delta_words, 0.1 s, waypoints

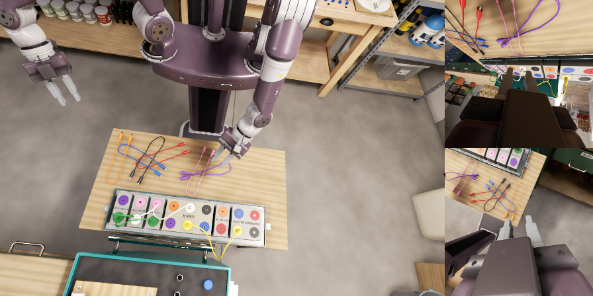R -397 585 411, 22 89 -39, -89 1 -45, 30. L 64 720 280, -46 80 -38, 78 17 -60, 26. Base. Camera 873, 10 90 42, 99 -11 0

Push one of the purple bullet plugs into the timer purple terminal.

R right 0 tipaway 0 L left 35 down 28 tipnear 9 cw 17 tipleft 4 B500500500
